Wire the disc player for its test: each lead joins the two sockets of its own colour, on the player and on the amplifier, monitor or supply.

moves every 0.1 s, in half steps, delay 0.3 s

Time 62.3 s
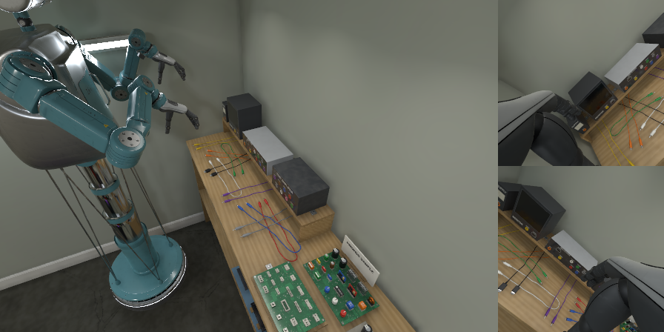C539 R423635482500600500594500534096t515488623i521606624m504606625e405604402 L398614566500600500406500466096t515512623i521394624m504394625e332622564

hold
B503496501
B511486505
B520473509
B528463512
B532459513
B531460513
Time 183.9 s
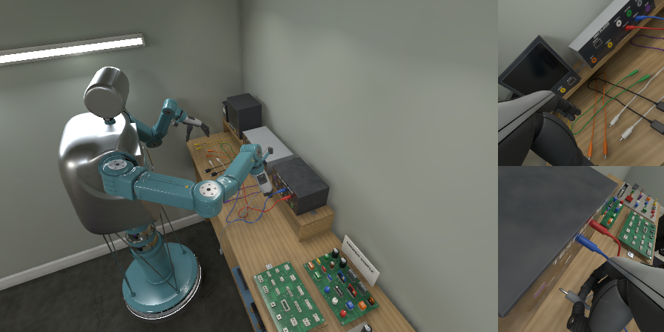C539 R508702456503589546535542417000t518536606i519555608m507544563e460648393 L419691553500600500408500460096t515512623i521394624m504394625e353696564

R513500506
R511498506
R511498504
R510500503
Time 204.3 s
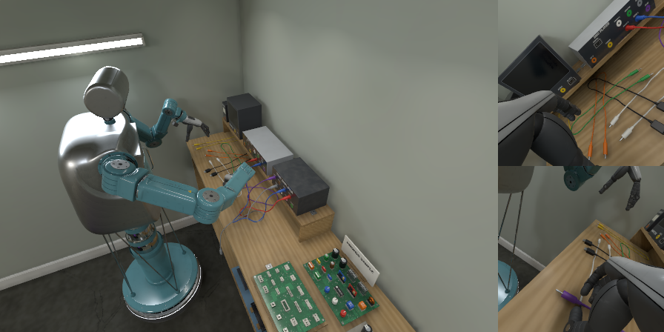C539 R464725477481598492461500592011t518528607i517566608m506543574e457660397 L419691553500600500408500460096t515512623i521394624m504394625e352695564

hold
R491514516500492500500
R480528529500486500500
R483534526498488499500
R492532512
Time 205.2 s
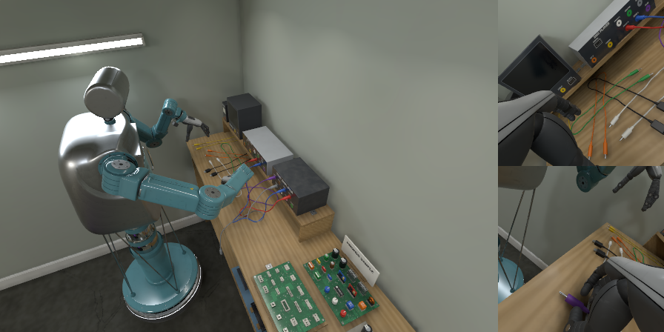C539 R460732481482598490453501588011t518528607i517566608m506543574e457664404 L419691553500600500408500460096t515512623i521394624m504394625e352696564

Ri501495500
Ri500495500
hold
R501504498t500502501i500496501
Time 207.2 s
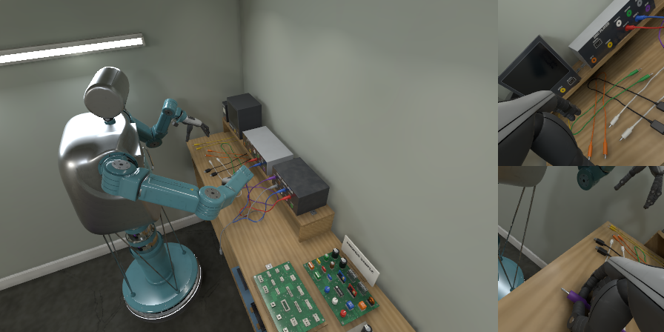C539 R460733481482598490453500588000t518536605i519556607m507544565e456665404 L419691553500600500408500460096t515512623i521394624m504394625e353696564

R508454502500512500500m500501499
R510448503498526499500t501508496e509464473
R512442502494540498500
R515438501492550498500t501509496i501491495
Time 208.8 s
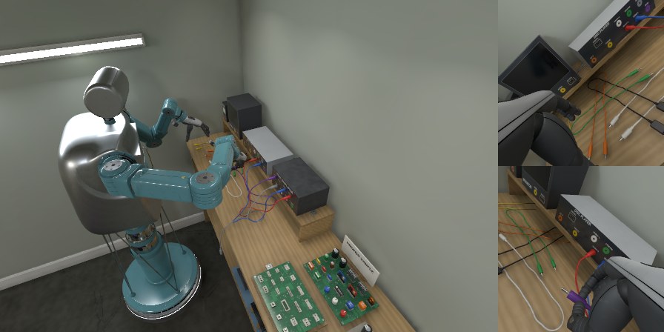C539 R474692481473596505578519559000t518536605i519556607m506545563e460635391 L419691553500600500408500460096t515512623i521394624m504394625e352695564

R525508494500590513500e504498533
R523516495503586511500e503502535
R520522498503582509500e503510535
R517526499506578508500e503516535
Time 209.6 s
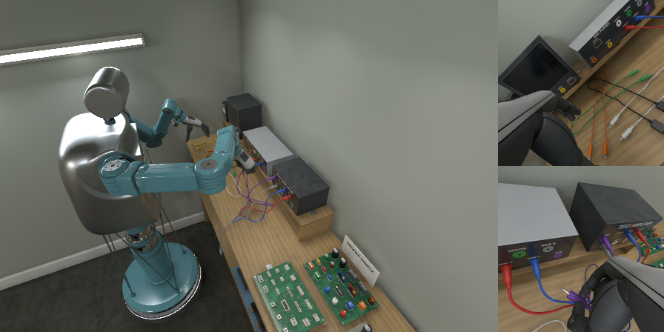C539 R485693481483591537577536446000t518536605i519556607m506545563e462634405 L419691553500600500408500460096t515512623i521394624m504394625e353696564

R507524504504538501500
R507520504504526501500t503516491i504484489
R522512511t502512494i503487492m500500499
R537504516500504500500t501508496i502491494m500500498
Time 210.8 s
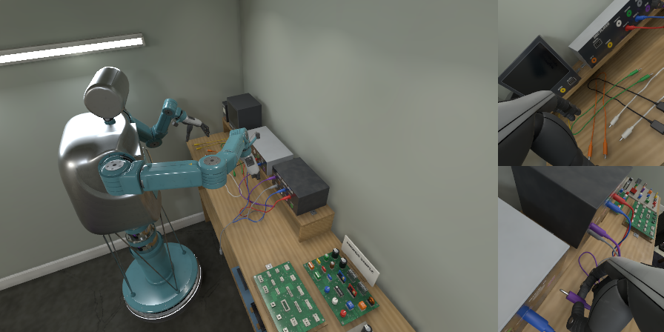C539 R496702485503589546535542416000t518535606i520556607m506545562e462640417 L419691553500600500408500460096t515512623i521394624m504394625e353696564

R519498506498506508500
R518498508498504506500
R513500506
R511500506
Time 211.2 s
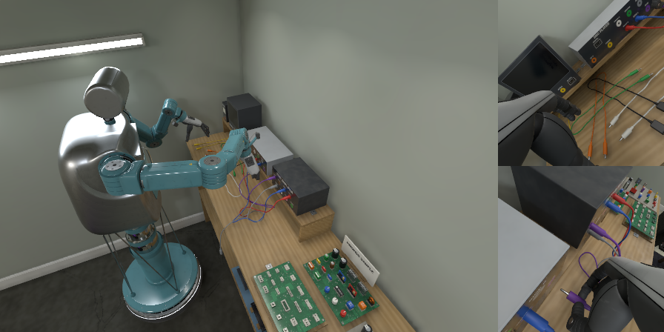C539 R496702485503589546534542416001t518535606i519556607m506545562e461640418 L419691553500600500408500460096t515512623i521394624m504394625e353696564

R511500504
R510500503
hold
hold
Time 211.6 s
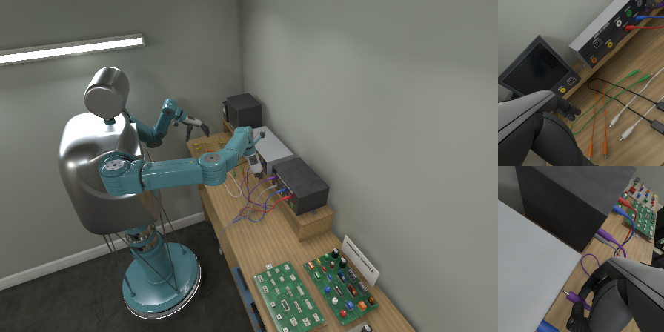C539 R499702486501589545532542415001t518535606i519556607m506545562e461641421 L419691553500600500408500460096t515512623i521394624m504394625e353696564

Rt502510495i502490494
Rt502512494i502488493
R504500501t502515491i503486490
R510500503t503517491i503484489
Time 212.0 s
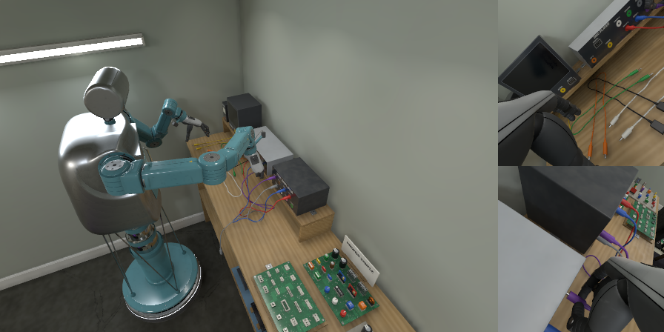C539 R500702487501589545532542415001t518535606i519556607m506545562e461641422 L419691553500600500408500460096t515512623i521394624m504394625e353696564

R515500507t503519489i503482487
R516500507
R517498506
R519498506
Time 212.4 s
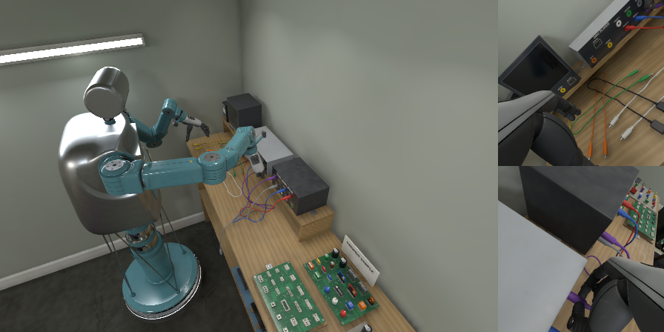C539 R501702487501589545532542415000t518536605i519556607m506545562e461641423 L419691553500600500408500460096t515512623i521394624m504394625e353696564

R519500506
hold
hold
hold
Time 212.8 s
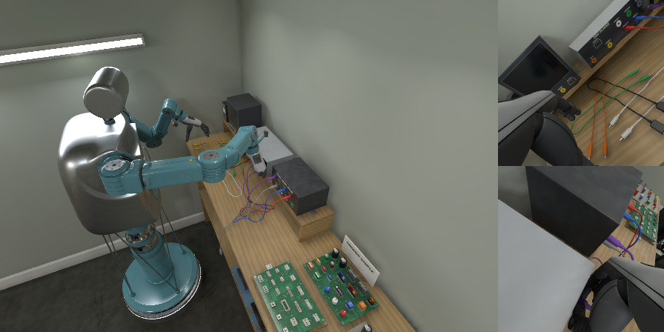C539 R503702488501590545532542415000t517536605i519556607m506545562e460641425 L419691553500600500408500460096t515512623i521394624m504394625e353696564

R506500502t502510495i502490494
R498500499500500500500t501500500i500499500
Rt500499500i500501500
R497500501t500498500i500501500
Rt500498500i500502499
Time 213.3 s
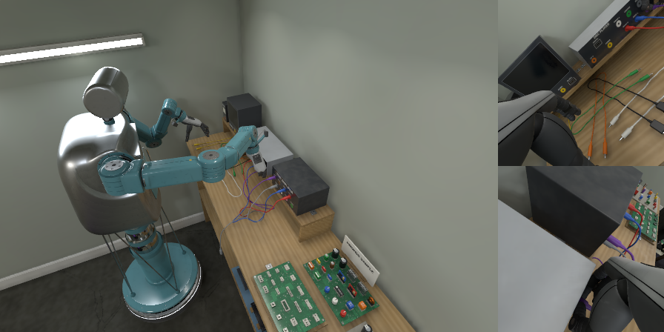C539 R503702488502589545532542415000t516536605i519556607m506545562e460641425 L419690553500600500408500460096t515512623i521394624m504394625e353696564

R498500499t500497501i500502500
R496490494t500493500i499508499m500499504
R493482489i499508500m500498507
R490482486t501497500i499505500m500499508
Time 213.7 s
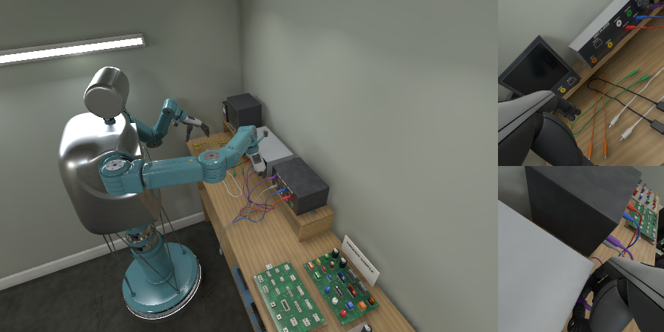C539 R503702488502589545532542415003t516534605i518558608m506545562e460641425 L419691553500600500408500460096t515512623i521394624m504394625e353696564

R486486485m500499507
R481484481500496500500m500500505e506484470
R478482476500490500500
R474482470499476502500
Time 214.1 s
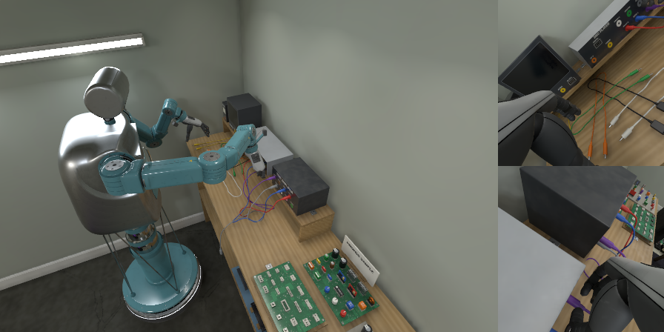C539 R502699486501589545532542415012t516527606i517566607m506543569e461640422 L419691553500600500408500460096t515512623i521394624m504394625e353696564

R471482465499460502500m500500501
R469482458500446500500
R467482451500436500500
R466484445499426502500
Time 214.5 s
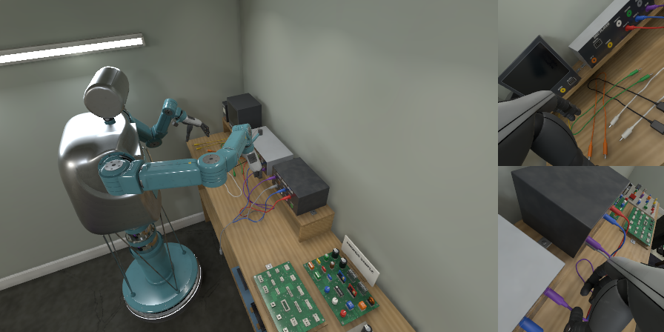C539 R497695482498589545539542418011t517528606i517566607m506543573e462637414 L419691553500600500408500460096t515512623i521394624m504394625e352696564

R463486440499420502500e486488409
R458492436500416500500e479490405
R455498431500412500500e473498409
R454506428499406502500e467506409
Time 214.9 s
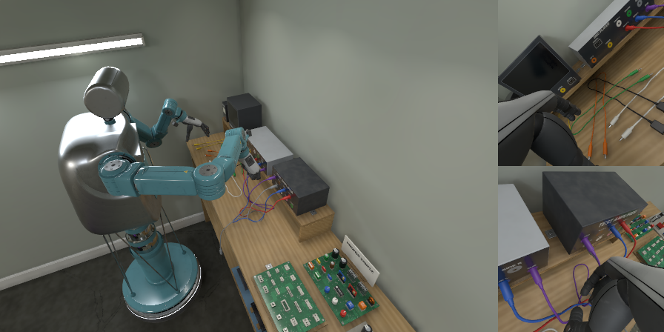C539 R489692472479590539571542443011t517528606i517566607m507543574e461635397 L419691553500600500408500460096t515512623i521394624m504394625e352696564

R453512426499402502500
R451522425499402502500
R451532425499402502500
R451542425500402500500
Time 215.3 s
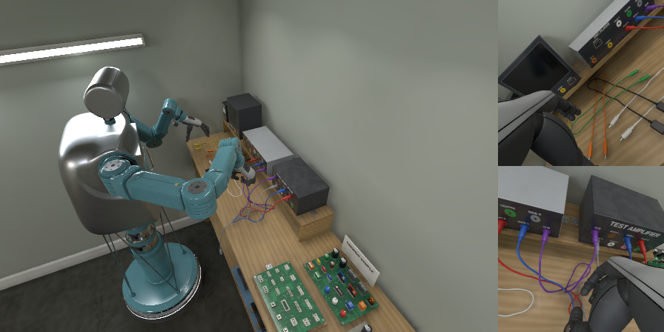C539 R479691457460590519591542496011t517528606i517566607m507543574e456635378 L419691553500600500408500460096t515512623i521394624m504394625e353696564

R450552427499402497500
R449562431495404490500e467510460
R447572436494406481500
R448578441495408471500
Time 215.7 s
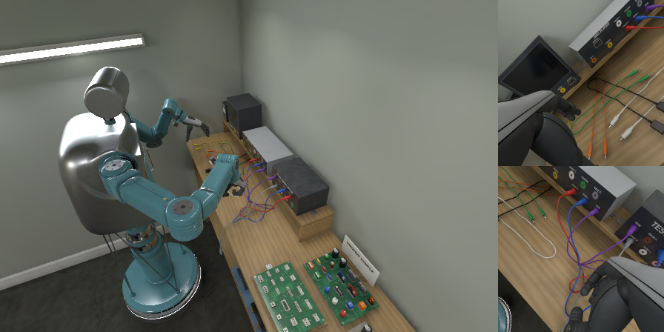C539 R469697440457590488572542555011t517528606i517566607m507543574e447638363 L419691553500600500408500460096t515512623i521394624m504394625e353696564

R451586444499412464500
R455590450505420458500
R460592455510428455500
R468590464517438455500
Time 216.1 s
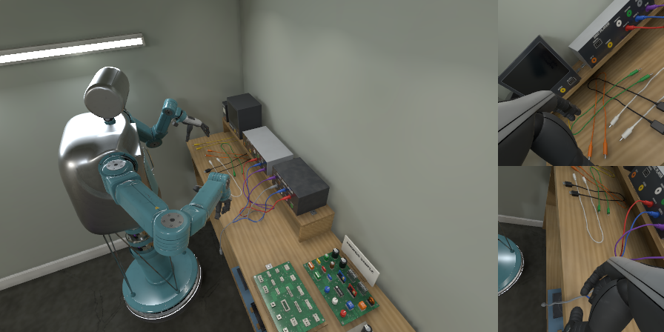C539 R459712425486592464527538588011t517528606i517566607m507543574e439641354 L419691553500600500408500460096t515512623i521394624m504394625e353696564

R474586470521448456500
R480570479520466464500
R485552487518482472500
R492542493514492475500
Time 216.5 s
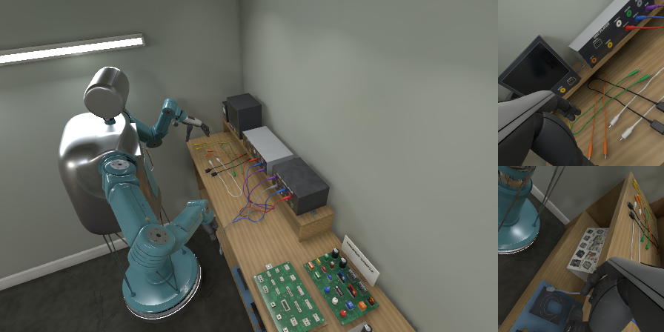C539 R452731416533591475489530595011t517528606i517566607m507543574e428644345 L419691553500600500408500460096t515512623i521394624m504394625e353696564

R493542496514494477500
R494542498514494477500
R496542499516494476500e491540503
R497542501518494472500e487550506
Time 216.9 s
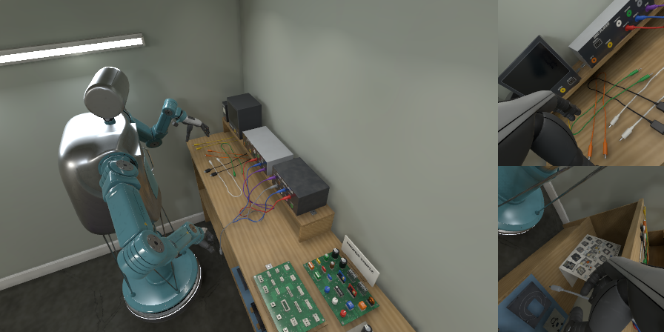C539 R450743414555583493479522595011t517528606i517566607m507543574e424647343 L419691553500600500408500460096t515512623i521394624m504394625e353696564

R496546501518494470500
R496550505523492468500
R498554508524492464500
R499548510524492464500
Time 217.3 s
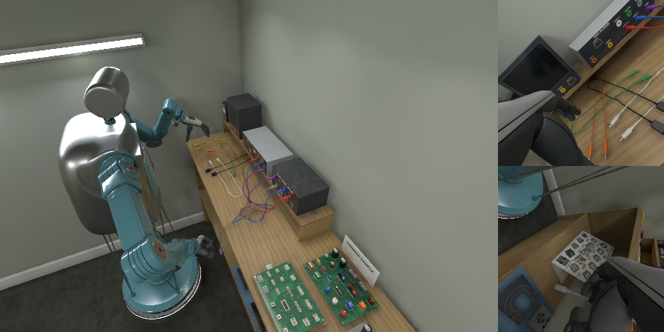C539 R449752413569572504478516596011t517528606i517566607m507543574e423655345 L419691553500600500408500460096t515512623i521394624m504394625e352695564

R501540511521492467500
R503532511518494472500
R503524509513496479500
R501512504508498488500
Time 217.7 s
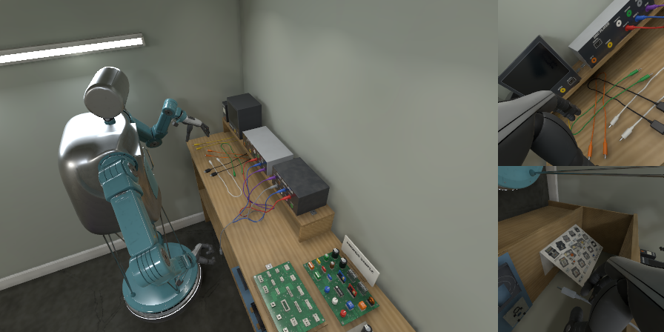C539 R450762415584552518476506597011t517528606i517566607m507543574e421670350 L419691553500600500408500460096t515512623i521394624m504394625e352696564

hold
hold
hold
R510504522
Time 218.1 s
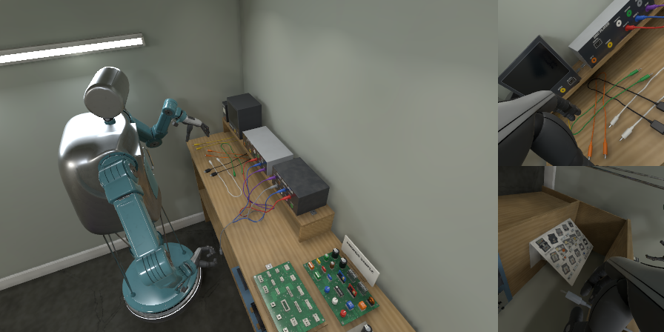C539 R450766417590536526473500596011t517528606i517566607m507543574e419680356 L419691553500600500408500460096t515512623i521394624m504394625e352695564

R519506540498500499500
R524504537
R524500525
R519500513
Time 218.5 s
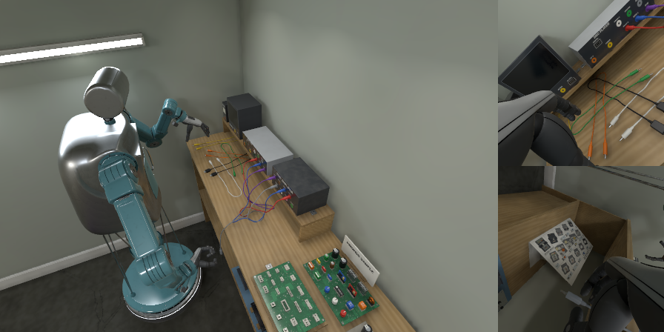C539 R451766419590535526473500596011t517528606i517566607m507543574e419681357 L419691553500600500408500460096t515512623i521394624m504394625e352695564

R513500506t500503500i500498500
R508500502t500505500i500495500
hold
Ri500495500
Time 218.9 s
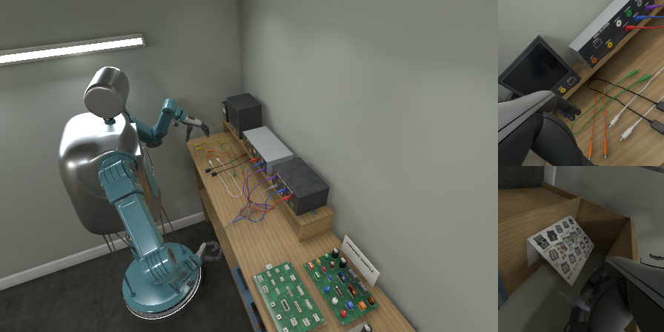C539 R455767425590535525473500596011t517528606i517566607m507543574e421682359 L419691553500600500408500460096t515512623i521394624m504394625e352695564

Ri500495500
Rt500501500i500495500
Rt500502500i500495500
Ri500497500
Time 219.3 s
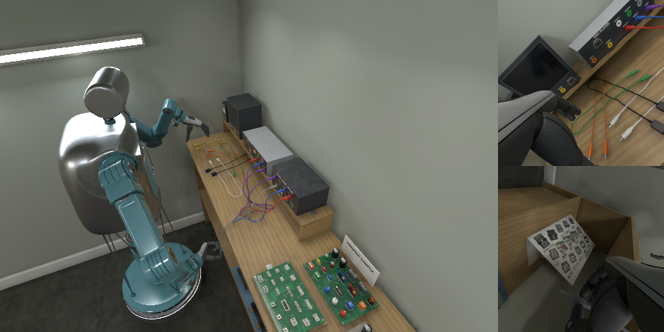C539 R456767425590535525473500596004t517533606i518561608m507543574e421682359 L419691553500600500408500460096t515512623i521394624m504394625e352695564

Rt501506497i501494496m500500499
Rt502513492i503487491m500500497
Rt503519488i504482487
Ri504483488m500500497
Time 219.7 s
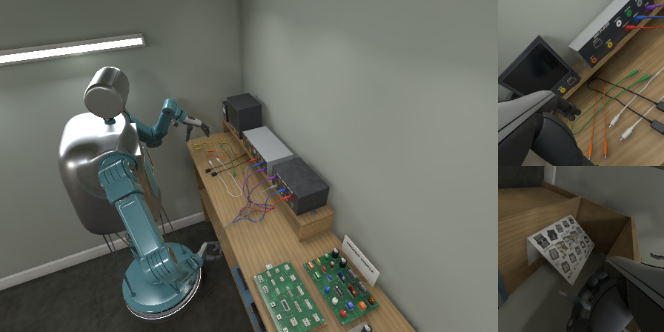C539 R456767425590535525473500596001t517534607i518557609m507543574e421682359 L419691553500600500408500460096t515512623i521394624m504394625e352695564

Rt502519489i504481488m500500497
Rm500500497
Ri504481487m500500497
Rt502519488m500500497
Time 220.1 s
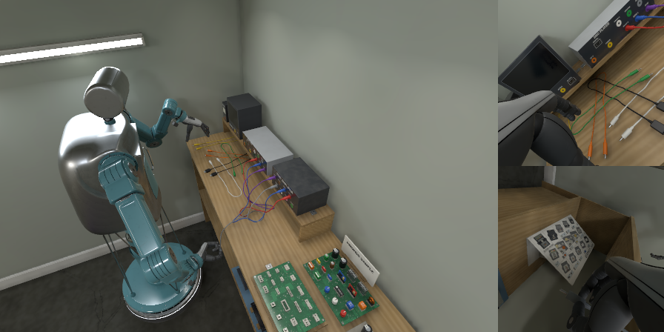C539 R456767425590535525473500596000t518536605i519556607m507543571e421682359 L419691553500600500408500460096t515512623i521394624m504394625e352695564

hold
Rm500500497
hold
R500492500
